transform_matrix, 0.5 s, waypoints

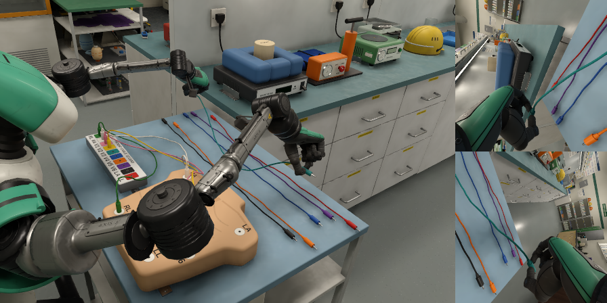R 697 -313 1001, 9 -44 -90, 94 34 -7, 2, tips 17 35 106, 18 58 107, 6 45 62, -10 43 56, -22 42 51. L 748 314 958, 3 60 -80, -100 6 1, 1, tips 18 -35 106, 18 -58 108, 7 -45 62, -10 -43 56, -22 -42 51. Base. Camera 95 -792 1523, 51 68 -53, 82 -57 5
right matrix: -0.333 0.939 0.085 0.697 0.834 0.335 -0.437 -0.313 -0.439 -0.074 -0.895 1.001; gripper: 0.002; thumb: 0.017 0.035 0.106; index: 0.018 0.058 0.107; middle: 0.006 0.045 0.062; ring: -0.010 0.043 0.056; little: -0.022 0.042 0.051
left matrix: -0.057 -0.998 0.029 0.748 -0.800 0.063 0.597 0.314 -0.597 0.011 -0.802 0.958; gripper: 0.001; thumb: 0.018 -0.035 0.106; index: 0.018 -0.058 0.108; middle: 0.007 -0.045 0.062; ring: -0.010 -0.043 0.056; little: -0.022 -0.042 0.051
base: 0.000 0.000 0.000

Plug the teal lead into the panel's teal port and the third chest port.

right matrix: -0.319 0.946 0.047 0.625 0.893 0.317 -0.318 -0.311 -0.316 -0.060 -0.947 1.021; gripper: 0.000; thumb: 0.018 0.044 0.101; index: 0.020 0.049 0.103; middle: 0.007 0.044 0.063; ring: -0.010 0.044 0.055
left matrix: -0.120 -0.993 0.002 0.650 -0.874 0.107 0.473 0.297 -0.470 0.055 -0.881 1.018; gripper: 0.000; thumb: 0.020 -0.048 0.099; index: 0.021 -0.045 0.100; middle: 0.007 -0.044 0.063; ring: -0.010 -0.042 0.057; little: -0.021 -0.042 0.050
